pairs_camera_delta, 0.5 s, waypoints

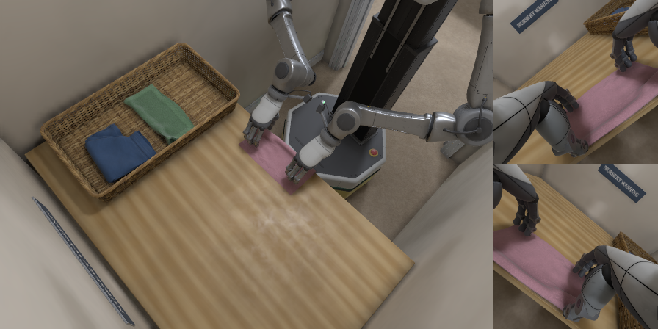R 55 -99 1247, -7 48 87, -67 63 -40, 66, tips 12 9 134, 25 91 135, 6 92 135, -11 93 132. L 173 11 1197, -8 46 89, 76 -54 35, 66, tips 12 -10 134, 25 -92 135, 7 -92 135, -12 -92 131. Base. Camera 1089, 6 -46 -89

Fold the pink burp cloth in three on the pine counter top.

R: position x=-6 y=+9 z=+7 grip=-1 thumb thumb_x=+0 thumb_y=+1 thumb_z=+0 index index_x=+0 index_y=+0 index_z=+0 middle middle_x=+0 middle_y=+0 middle_z=+0 ring ring_x=+0 ring_y=-1 ring_z=+0 | L: position x=-6 y=+9 z=+7 thumb thumb_x=+0 thumb_y=-1 thumb_z=+0 index index_x=+0 index_y=+1 index_z=+0 middle middle_x=+0 middle_y=+0 middle_z=+0 ring ring_x=+0 ring_y=+1 ring_z=+0 | base forward=+0 left=+0 turn_left=+0.0
